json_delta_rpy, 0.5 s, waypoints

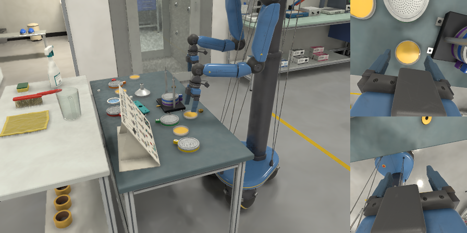R 300 -250 133, 1 0 -100, 1 -100 0, 93. L 464 107 64, 21 0 -98, 0 -100 0, 94. Base. Camera 1031 1500 822, -28 -83 -48, -94 33 -2

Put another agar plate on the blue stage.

{"right": {"position": {"x": -0.1, "y": 0.0, "z": 0.0}}, "left": {"position": {"x": -0.8, "y": -1.5, "z": -42.5}, "rotation": {"roll": 0.3, "pitch": 0.4, "yaw": 0.5}}, "base": {"forward": 0.1, "left": -0.1, "turn_left": 0.0}}
